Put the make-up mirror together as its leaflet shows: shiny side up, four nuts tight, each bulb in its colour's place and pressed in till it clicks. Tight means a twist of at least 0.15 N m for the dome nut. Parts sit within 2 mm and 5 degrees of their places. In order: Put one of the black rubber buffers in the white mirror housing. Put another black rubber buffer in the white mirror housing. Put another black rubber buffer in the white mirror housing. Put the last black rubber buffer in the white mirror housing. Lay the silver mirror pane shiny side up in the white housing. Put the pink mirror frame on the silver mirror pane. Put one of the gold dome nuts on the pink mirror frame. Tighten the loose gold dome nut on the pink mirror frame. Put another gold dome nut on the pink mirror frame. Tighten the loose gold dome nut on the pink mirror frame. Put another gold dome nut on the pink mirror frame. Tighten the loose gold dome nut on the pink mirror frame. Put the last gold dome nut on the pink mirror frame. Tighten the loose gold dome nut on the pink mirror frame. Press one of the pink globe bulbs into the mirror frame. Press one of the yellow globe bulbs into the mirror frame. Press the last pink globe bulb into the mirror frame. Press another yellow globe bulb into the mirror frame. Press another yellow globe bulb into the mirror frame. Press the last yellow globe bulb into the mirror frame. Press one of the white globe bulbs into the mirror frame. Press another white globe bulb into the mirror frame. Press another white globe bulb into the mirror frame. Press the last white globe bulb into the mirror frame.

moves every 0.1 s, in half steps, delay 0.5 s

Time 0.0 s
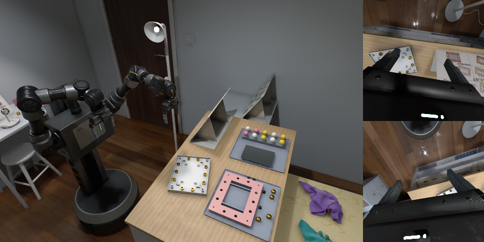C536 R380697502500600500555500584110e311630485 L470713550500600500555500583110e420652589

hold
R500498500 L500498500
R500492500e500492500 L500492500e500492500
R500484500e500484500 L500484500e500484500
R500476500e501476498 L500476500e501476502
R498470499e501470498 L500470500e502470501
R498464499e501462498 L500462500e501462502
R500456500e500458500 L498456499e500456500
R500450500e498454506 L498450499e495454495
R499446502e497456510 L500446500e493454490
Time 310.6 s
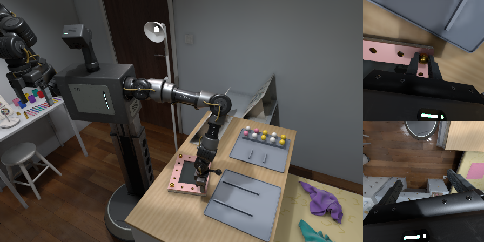C536 R352612441500600500598500479110e310544498 L512769453500600500454500411022e535645476

L498500501500610500500
L499500502500610500500
L499500502500610500500
L499500502500610500500
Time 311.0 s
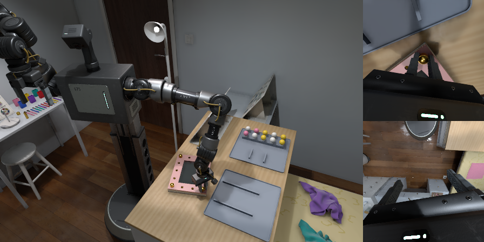C536 R352612441500600500598500479110e310544498 L512769453500600500407500463022e535646476

L499500502502610501500
L499500502502612501500
L499500502500610500500
L500498500500602500500
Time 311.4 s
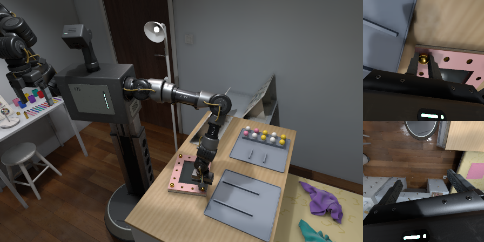C536 R352612441500600500598500479110e310544498 L512769453500600500413500550022e535646476

L500498500500566500500
L500498500500526500515
L500498500500504500511
hold
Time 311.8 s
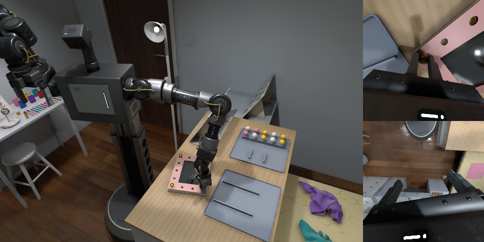C536 R352612441500600500598500479110e310544498 L512769453500600500475500597022e535646476

hold
hold
hold
L500500500500456500500
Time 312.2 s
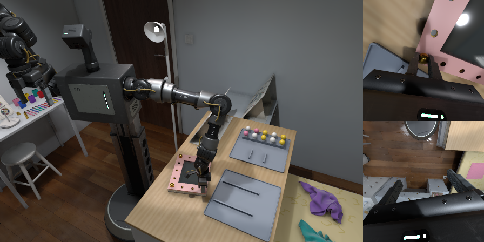C536 R352612441500600500598500479110e311544498 L512769453500600500504500600030e535646476

L500500500500412500500
L499500502500394500500
L499500502500392500500
L500500500500392500500
L500500500500390500500
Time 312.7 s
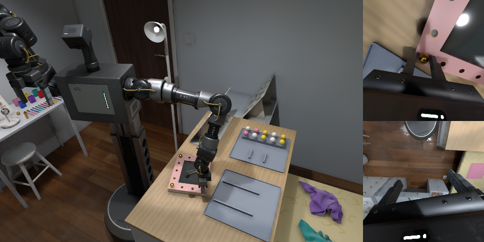C536 R352612441500600500598500479110e311544498 L512769453500600500501500600033e535646476

L500500500500392500500
L500500500500392500500
L500500500500392500500
L498500499500392500500
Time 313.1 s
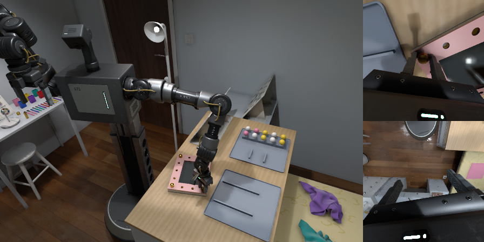C536 R352612441500600500598500479110e311544498 L512769453500600500432500573033e535646476

L498500499500392500500
L499498502500390500500
L500498500500392500500
L500500500500392500500
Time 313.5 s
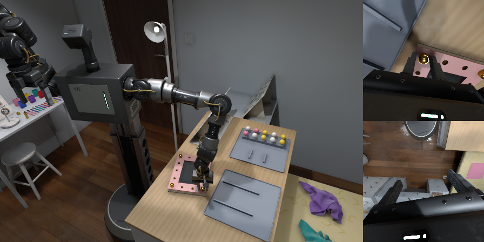C536 R352612441500600500598500479110e310544498 L512769453500600500400500503033e535646476

L500500500500392500500
L500500500500390500500
L500500500500390500500
L500500500502392501500
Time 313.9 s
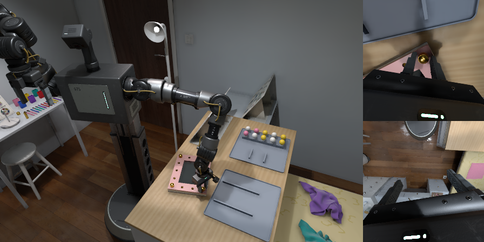C536 R352612441500600500598500479110e310544498 L512769453500600500434500425033e535646477

L500500500502392501500
L500500500500394500500
L499500502500392500500
L499498502500392500500
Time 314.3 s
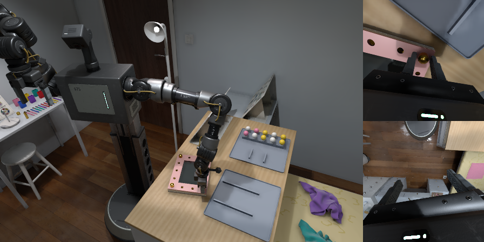C536 R352612441500600500598500479110e310544498 L512769453500600500506500400033e535646477

L500498500500392500500
L500500500500398500500
L500500500500436500500
L498500499500476500500
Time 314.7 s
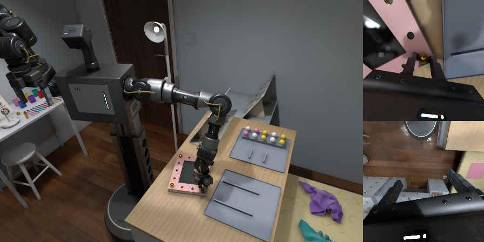C536 R352612441500600500598500479110e310544498 L512769453500600500568500426033e535646477

hold
hold
L500500500500500500479
hold
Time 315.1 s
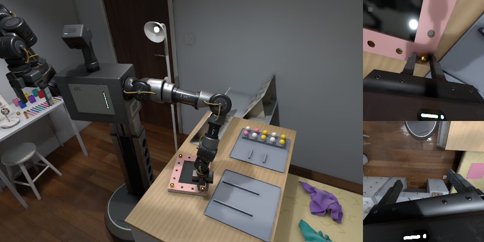C536 R352612441500600500598500479110e310544498 L512769453500600500600500491033e535646477

hold
hold
hold
hold
hold
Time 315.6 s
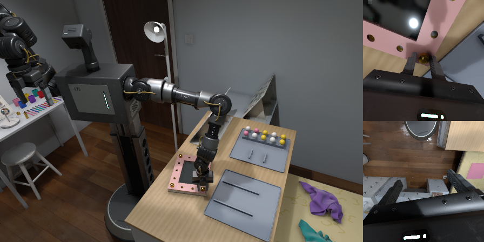C536 R352612441500600500598500479110e310544498 L512769453500600500600500496033e535646477

hold
L499498502500544500500
L499498502500590500500
L500498500500610500500
L500498500500612500500
L500498500500610500500
L500498500500610500500
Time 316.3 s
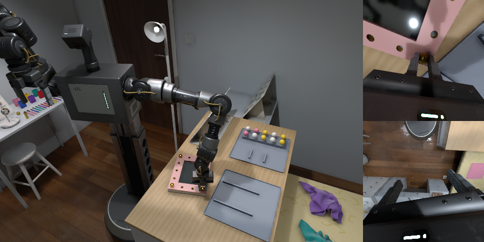C536 R352612441500600500598500479110e310544498 L512769453500600500600500493022e535646477

L500498500500610500500
L500498500500612500500
L500498500500612500500
L500498500500612500500
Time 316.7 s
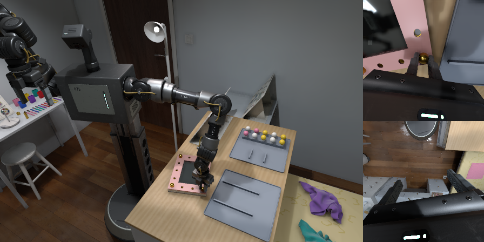C536 R352612441500600500598500479110e311544498 L512769453500600500566500425022e535646477

L500498500500610500500
L500498500500612500500
L500498500500610500500
L500498500500612500500
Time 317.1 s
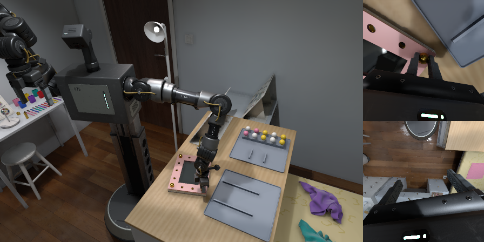C536 R352612441500600500598500479110e311544498 L512769453500600500492500400022e535646477

L500498500500610500500
L500498500500610500500
L500498500500612500500
L500498500500610500500
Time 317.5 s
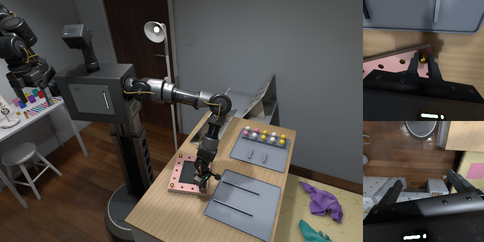C536 R352612441500600500598500479110e311544498 L512769453500600500423500437022e535646477

L498498499500610500500
L498498499500612500500
L498498499500612500500
L498498499500604500500
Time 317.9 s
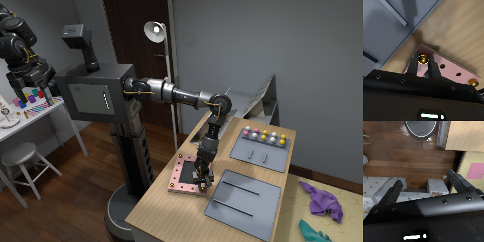C536 R352612441500600500598500479110e311544498 L512769453500600500400500502022e535646477

L499498502500568500500
L499498502500528500500
hold
hold
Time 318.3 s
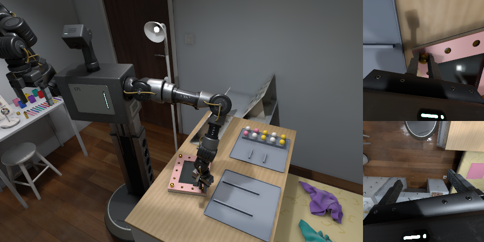C536 R352612441500600500598500479110e311544498 L512769453500600500439500579022e535646477

hold
hold
hold
L499496502
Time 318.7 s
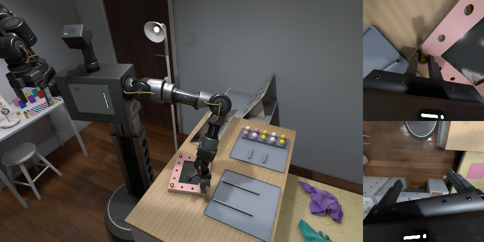C536 R352612441500600500598500479110e310544498 L512769453500600500474500597024e535646477

hold
hold
hold
L499496502500500500514
L499496502500500500509
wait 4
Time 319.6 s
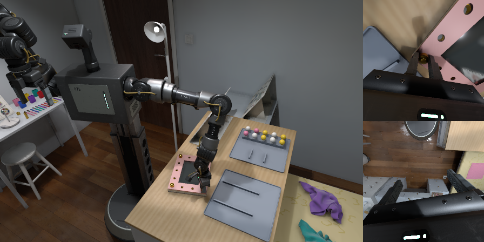C536 R352612441500600500598500479110e311544498 L512769453500600500475500597024e535646477

L500496500
L500476500
L500450500500500500513
L505420497
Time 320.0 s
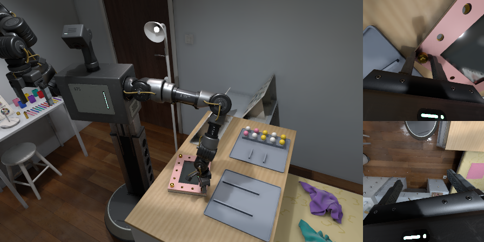C536 R352612441500600500598500479110e310544498 L512769453500600500475500597033e536646477

L510404493498494499500
L531404478493468502500
L552412465488444507500
L565420456483432510500
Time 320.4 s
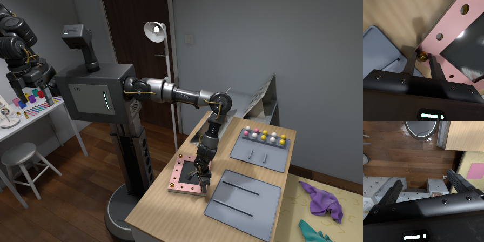C536 R352612441500600500598500479110e311544498 L512764453500600500475500597033e536642478

L567422455483430510500
L569422455484430512500
L568422453484432514500e494450542
L565424454485434516500
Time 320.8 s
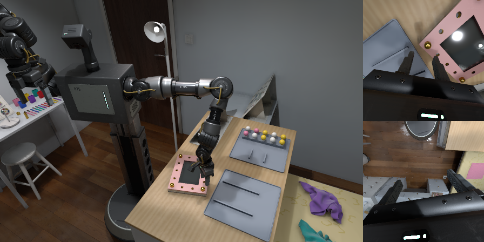C536 R352612441500600500598500479110e311544498 L518744449499600495455504589046e537623483

L564428458485438516500
L551442467487450515500
L536458475490464512500
L518478487496480505500
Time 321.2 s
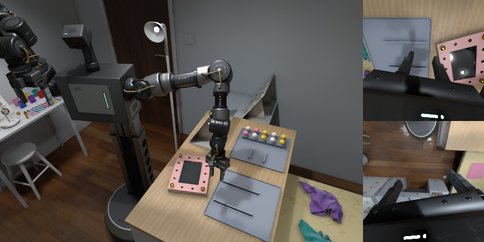C536 R352612441500600500598500479110e311544498 L531730441497599484421508560046e536612488

hold
L500500500500500500500
hold
L500500500
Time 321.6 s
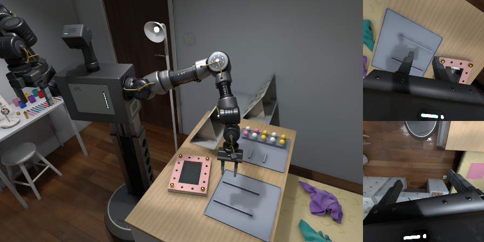C536 R352612441500600500598500479110e310544498 L543716432495596472402501521046e535605496

hold
hold
hold
L499502498
hold
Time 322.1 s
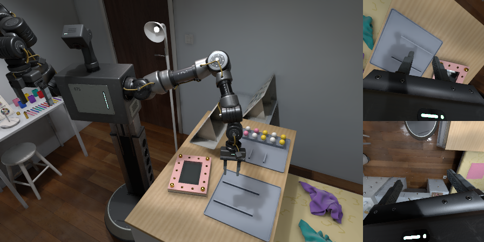C536 R352612441500600500598500479110e310544498 L544715431495596471402500518046e535605496

L500500500
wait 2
B498500497
B491500487
B482501472
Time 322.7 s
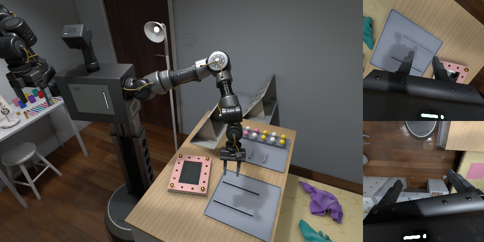C536 R352612441500600500598500479110e310544498 L544715431495596471402500518046e535605496

R498498508 L498498501 B472501458
B464502448
L498496506 B457502439
B453503431
R501500502 L500500500 B450503426
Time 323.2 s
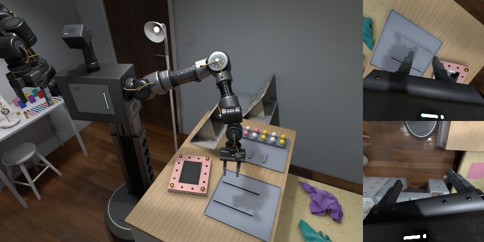C536 R351612443500600500597500477110e310544505 L542715429494596471402500520046e534605494

B450503425
B451503428
B455503432
B460502440
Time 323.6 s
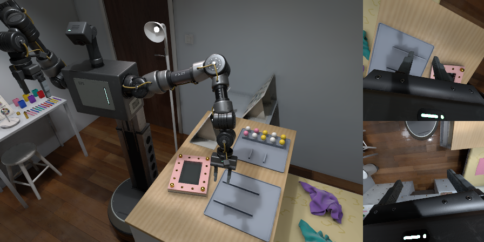C536 R341612466500600500592500461110e311544535 L527715420489596473407500536046e530606484

B468502453
L501502496 B476501464
B486501479
R498502491 L501502498 B495501494
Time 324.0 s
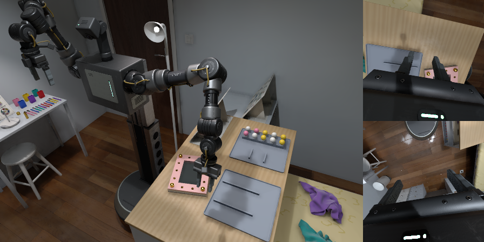C536 R334612497500600500582500442110e320544570 L506715411484596476417500555046e523606473

L501502498 B500500506
B501500515
B500500524
R503498503 L503498503 B500500535
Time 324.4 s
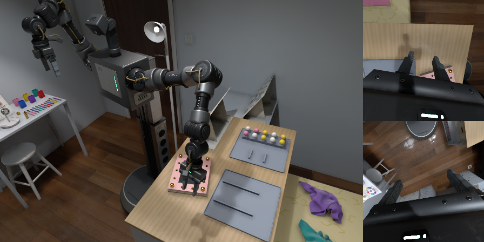C536 R334612517500600500573500432110e327544587 L493715409481596478425500566046e518606469

L507498506 B500500544
R504498501 L505500504 B500500553
B500500561
B500500567
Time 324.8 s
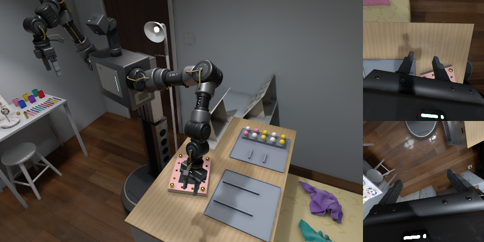C536 R335612514500600500575500434110e327544584 L497715411481596478423500564046e523605474

L500500500 B500500572
L501498502 B500500576
R501498502 B500500581
L501500502 B500500582
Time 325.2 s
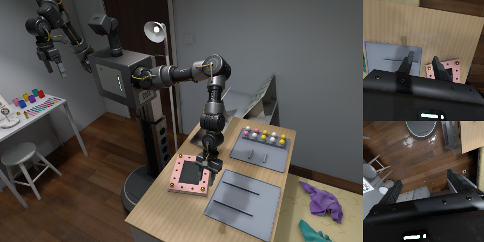C536 R343612507500600500582500443110e327544575 L517715423484596475416500555046e533605486

R500500500 L499500502 B500500585
B500500583
B500500582
B500500580
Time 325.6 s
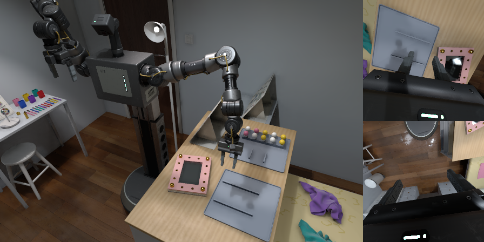C536 R362612493500600500593500464110e331544554 L550715453490596472406500533046e553605523

B500500576
B499500572
B499500566
B500501559
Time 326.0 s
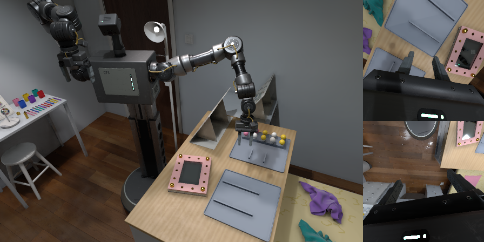C536 R384612484500600500599500488110e339544535 L576715491497596471400500509046e562605560

B500501550
L499500496 B500500542
R496500499 B500501534
R496500499 L499498498 B500500525
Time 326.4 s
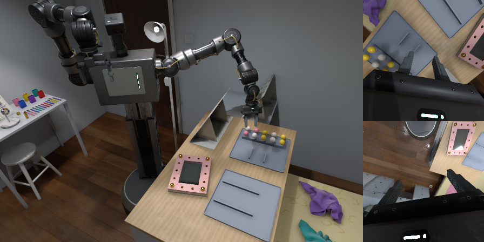C536 R403612481500600500600500507110e347544525 L590715525503596471401500490046e563605585

R496500499 B500501514
L499498498
hold
hold
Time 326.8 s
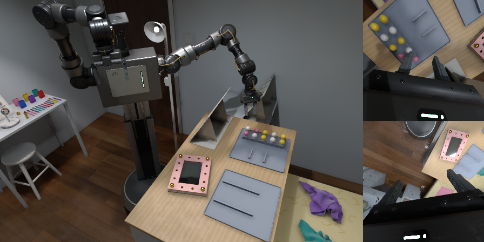C536 R419612482500600500597500524110e357544515 L596715556508596471404500473046e559605612

L498500499
hold
hold
L500500500
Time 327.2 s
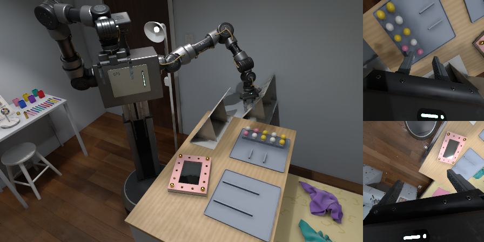C536 R422612482500600500596500527110e359544513 L597715563509596472405500470046e558605616

hold
hold
hold
hold
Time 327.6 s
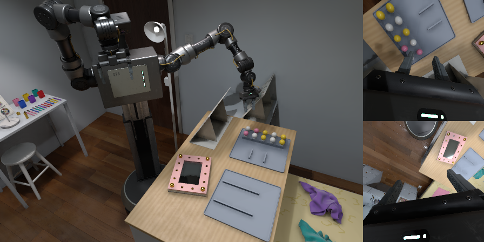C536 R422612482500600500596500527110e358544513 L597715563509596472405500470046e558605616

R500504500 L500504500
R500516500e500516500 L500516500e500516500
R500532500e499534502 L500532500e500532500
R498546499e500546500 L498546499e500546500
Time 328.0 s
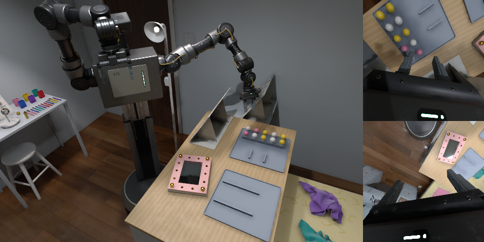C536 R422612482500600500596500527110e358544513 L597715562509596472405500470046e558605616

R500554500e498548493 L500554500e502550499
R500552500e498546493 L500552500e502550499
R500546500e499544498 L500546500e500546500
R498540499e499542502 L500538500e499542502
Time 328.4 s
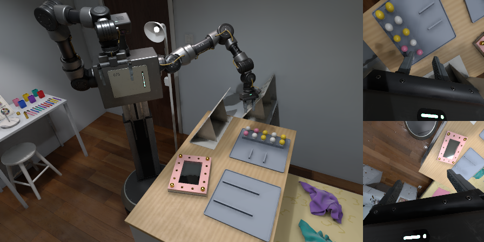C536 R422615482500600500596500527110e358548513 L597719563509596472405500470046e558609615

R498542501e500542500 L500540500e500542500
R498542501e500542500 L498542499e500542500
R500542500e500542500 L498542499e500540500
R500540500e499542502 L500540500e500540500
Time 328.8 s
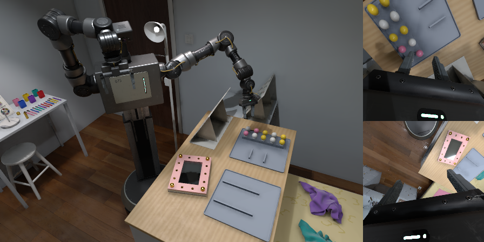C536 R422626482500600500596500527110e358557512 L597730562509596472405500470046e559619615

R500540500e501542502 L500540500e500540500
R500534500e502542507 L500534500e498538501
R500522500e504530509 L500520500e495526503
hold
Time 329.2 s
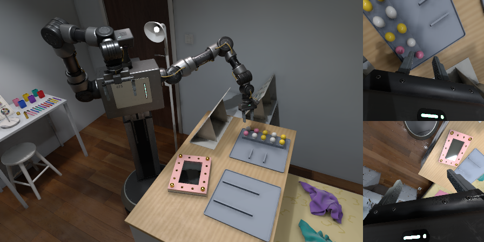C536 R422635482500600500596500527110e358566512 L597738562509596472405500470046e559628615

hold
hold
R498502499
hold
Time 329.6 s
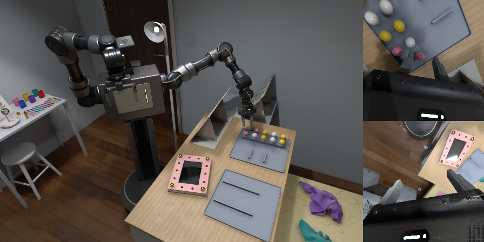C536 R422642482500600500596500527110e359574513 L597745562509596472405500470046e558635616

L499508502
L500526508
L501546513500498500500
L500562515
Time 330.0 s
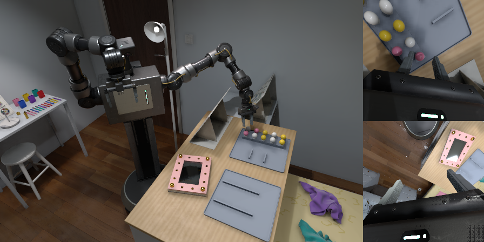C536 R422642482500600500596500527110e359574513 L597745562509596472405500470046e558635616

L500570515500498500500
L499570510
L501558504
L499546502
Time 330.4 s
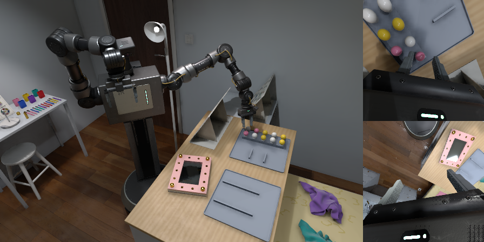C536 R422642482500600500596500527110e358574513 L597748563509596472405500470046e559636615

L498534499
hold
hold
hold
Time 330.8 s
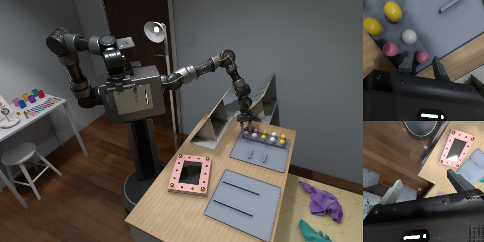C536 R422642482500600500596500527110e358574513 L597764566509596472405500469046e563647612

L500500500500500500477
L500500500
hold
hold
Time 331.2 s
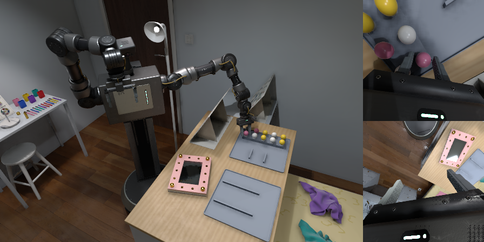C536 R422642482500600500596500527110e358574513 L597768566509596472405500469046e564650611

hold
hold
hold
hold
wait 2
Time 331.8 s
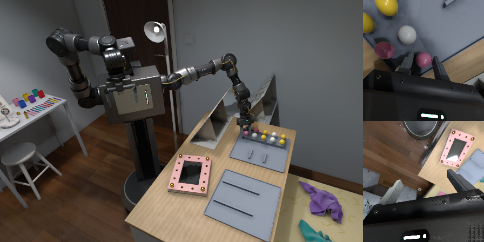C536 R422642482500600500596500527110e358574513 L597768566509596472405500469034e564650611

L500474500
L499448498
L487422488
L472414473500502500500
L454426449500504500500
L437456430500508500500e495490503
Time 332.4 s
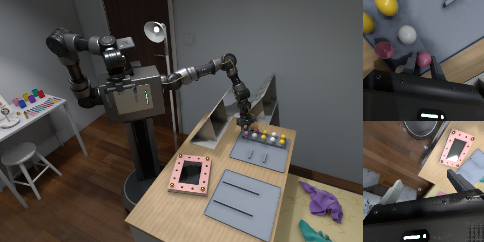C536 R422642482500600500596500527110e358574513 L597768566509596472405500469033e564650611

L426478418500508500500
L424488416499508502500
L422494415499508502500
L422496415500508500500
